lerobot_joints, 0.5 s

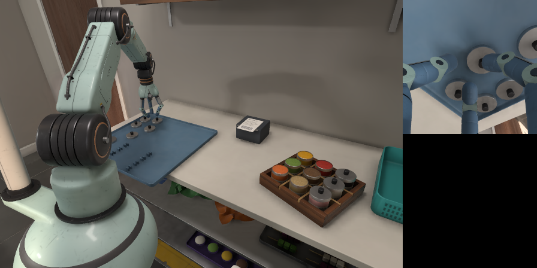R joints -24 47 74 -3 54 -77, 555 247 112, 0 0 -100, -21 98 0, 31, tips 0 -24 147, 20 11 146, -21 12 146. Torso joints 307. Base. Camera -316 -475 605, 77 41 -49, 44 -90 -6
{"j1.pos": -23.8, "j2.pos": 47.0, "j3.pos": 73.8, "j4.pos": -3.0, "j5.pos": 54.2, "j6.pos": -76.6, "grip.pos": 22, "thumb_x.pos": 0.0, "thumb_y.pos": -23.6, "thumb_z.pos": 146.6, "index_x.pos": 20.3, "index_y.pos": 11.5, "index_z.pos": 146.2, "middle_x.pos": -20.5, "middle_y.pos": 11.7, "middle_z.pos": 146.4, "t1.pos": 306.5, "forward.pos": 0.0, "left.pos": 0.0, "turn_left.pos": 0.0}

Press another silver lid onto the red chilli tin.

{"j1.pos": -26.7, "j2.pos": 55.4, "j3.pos": 64.2, "j4.pos": -3.0, "j5.pos": 55.2, "j6.pos": -73.9, "grip.pos": 22, "thumb_x.pos": 0.0, "thumb_y.pos": -23.9, "thumb_z.pos": 146.2, "index_x.pos": 20.4, "index_y.pos": 11.8, "index_z.pos": 145.9, "middle_x.pos": -20.7, "middle_y.pos": 12.1, "middle_z.pos": 145.6, "t1.pos": 306.5, "forward.pos": 0.0, "left.pos": 0.0, "turn_left.pos": 0.0}
